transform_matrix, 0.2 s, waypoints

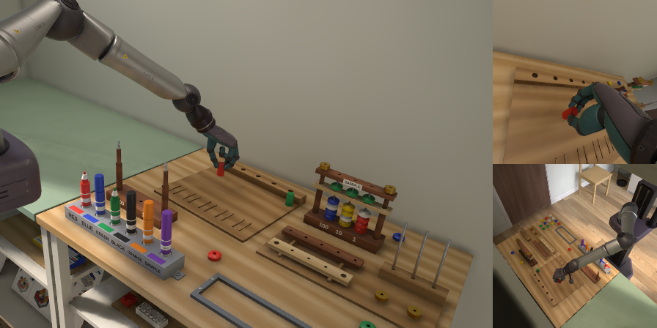R 717 -8 87, 1 0 -100, 81 -59 1, 12, tips 15 36 123, 24 63 125, 5 62 124, -10 41 57, -22 41 52. Base. Camera -161 -701 616, 75 51 -42, 60 -79 11
matrix: 0.591 0.806 0.009 0.717 0.806 -0.591 0.000 -0.008 0.006 0.007 -1.000 0.087; gripper: 0.012; thumb: 0.015 0.036 0.123; index: 0.024 0.063 0.125; middle: 0.005 0.062 0.124; ring: -0.010 0.041 0.057; little: -0.022 0.041 0.052
base: 0.000 0.000 0.000

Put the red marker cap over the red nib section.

matrix: 0.570 0.822 0.005 0.652 0.822 -0.570 0.007 0.014 0.009 0.000 -1.000 0.109; gripper: 0.000; thumb: 0.016 0.053 0.117; index: 0.022 0.051 0.121; middle: 0.005 0.053 0.120; ring: -0.011 0.042 0.057; little: -0.022 0.042 0.051
